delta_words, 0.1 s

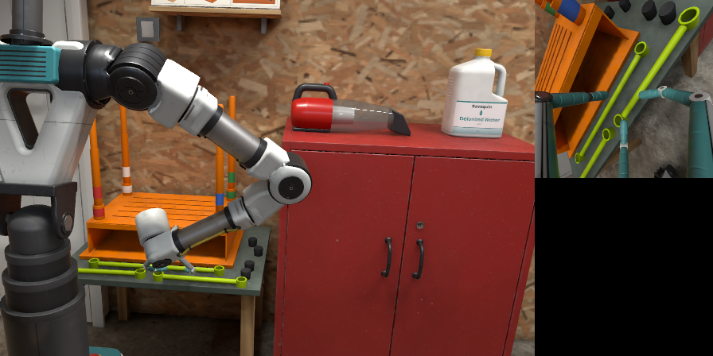R -252 639 1241, 5 71 71, -5 71 -70, 61, tips 0 -37 186, 32 18 186, -32 19 186. Base. Camera 1154, 1 28 96, 100 -3 0

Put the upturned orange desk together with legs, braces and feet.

R left 2 down 28 away 11 cw 1 open 1t500500500i500500500m500500500 B500500500
